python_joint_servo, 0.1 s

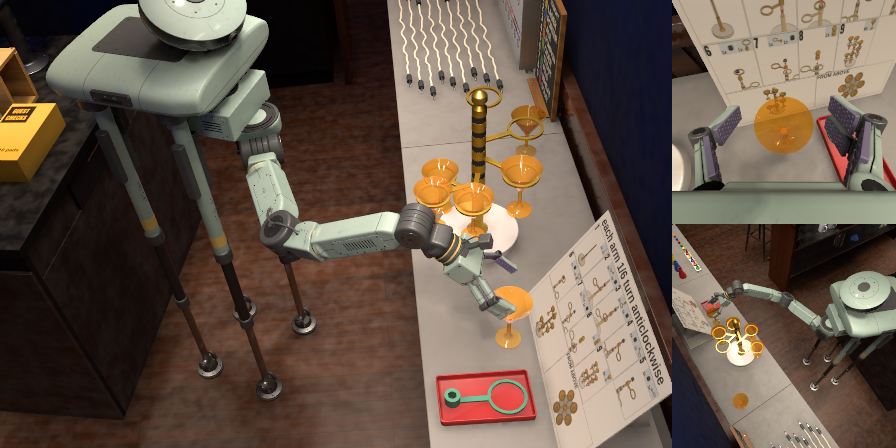R joints 58 89 -59 63 -100 67 -7, 955 -295 1026, 76 10 -64, 14 -99 0, 104. Torso joints 598. Base. Camera 1136 -1261 2209, -36 62 -70, 91 39 -12
arm.servo_j([1.013, 1.560, -1.034, 1.092, -1.747, 1.170, -0.124])
arm.gripper.move(0.104)
torso.move(0.598)
base.move(0.000, 0.000, 0.000)

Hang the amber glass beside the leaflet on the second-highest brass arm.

arm.servo_j([1.019, 1.518, -1.055, 1.115, -1.768, 1.134, -0.121])
